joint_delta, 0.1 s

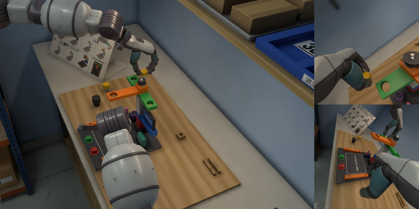R joints 76 28 -60 126 50 -84 27, 542 97 146, 0 -1 -100, 58 82 -1, 38, tips 21 18 153, 21 98 154, 9 54 93. L joints 126 68 -104 106 70 -54 40, 764 371 234, 4 0 -100, -99 10 -4, 25, tips 22 -34 153, 30 -79 154, 6 -80 154. Torso joints 480. Base. Camera 268 -699 1057, 35 67 -65, 90 -44 3

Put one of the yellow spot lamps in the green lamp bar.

R496501498500498503499499t500500500i500499500m500500500 L512468521509512464519485t501489498i500506499m500504499 T503 B500500500
